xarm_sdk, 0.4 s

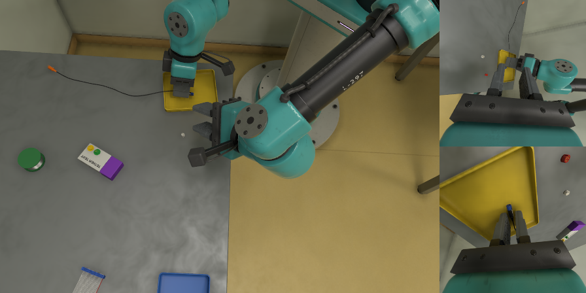R 642 -85 823, 29 8 -95, 75 60 28, 14. L 719 50 948, 1 -87 -49, -51 -43 75, 30. Camera 962 254 1533, -34 -22 -91, -64 77 5
right.set_servo_cartesian([642.4, -85.0, 823.3, 163.7, 6.4, 126.4])
right.set_gripper_position(123)
left.set_servo_cartesian([718.6, 50.5, 948.4, 123.5, -26.3, -15.7])
left.set_gripper_position(270)

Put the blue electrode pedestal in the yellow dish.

right.set_servo_cartesian([628.0, -88.0, 886.5, 162.9, 8.0, 126.4])
right.set_gripper_position(268)
left.set_servo_cartesian([718.5, 50.6, 948.4, 123.5, -26.4, -15.7])
